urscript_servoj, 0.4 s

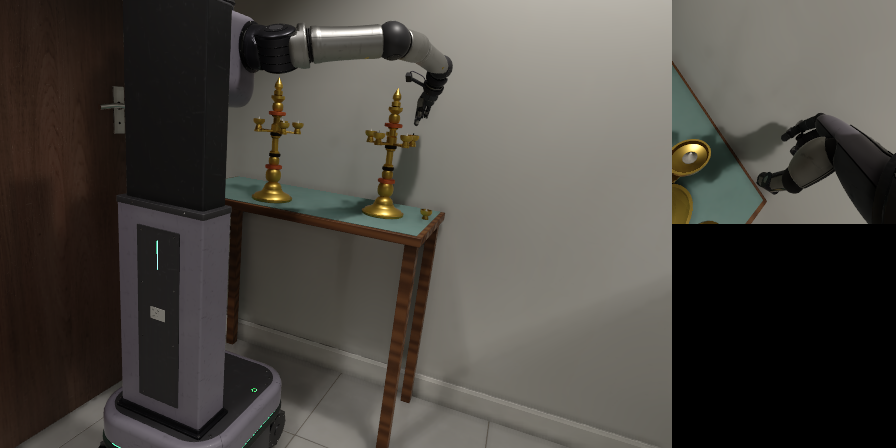R joints 117 64 50 59 -44 -55 -32, 571 -409 1060, -5 18 -98, 96 27 0, 35, tips 12 6 104, 12 72 105, 5 36 62, -8 34 55. Torso joints 836. Base. Camera -948 -752 1089, 90 35 -25, 39 -92 10
servoj([2.0483, 1.1128, 0.8667, 1.0352, -0.7598, -0.9585, -0.5633])
rq_move(145)
set_thumb([0.012, 0.006, 0.104])
set_index([0.012, 0.072, 0.105])
set_middle([0.005, 0.036, 0.062])
set_ring([-0.008, 0.034, 0.055])
set_torso([0.836])
set_base([0.000, 0.000, 0.0000])

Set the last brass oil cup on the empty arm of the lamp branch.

servoj([1.6618, 1.0560, 0.9665, 0.5985, -0.4513, -0.9892, -0.8610])
rq_move(144)
set_thumb([0.012, 0.007, 0.104])
set_index([0.012, 0.071, 0.105])
